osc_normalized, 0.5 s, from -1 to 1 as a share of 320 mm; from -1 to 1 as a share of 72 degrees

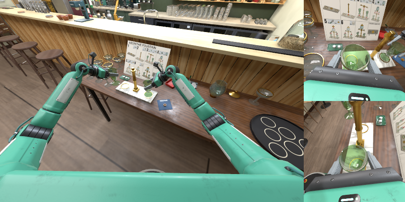R 709 44 119, 15 76 -63, 98 -20 -1, 70. L 766 287 182, 64 -57 -51, -66 -75 1, 69. Base. Camera 135 3 588, 67 1 -75, 1 -100 0

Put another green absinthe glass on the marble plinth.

[0.001, 0.000, -0.013, 0.000, 0.000, 0.000, -0.09, 0.000, 0.000, 0.000, 0.000, 0.000, 0.000, -0.08, 0.000, 0.000, 0.000]
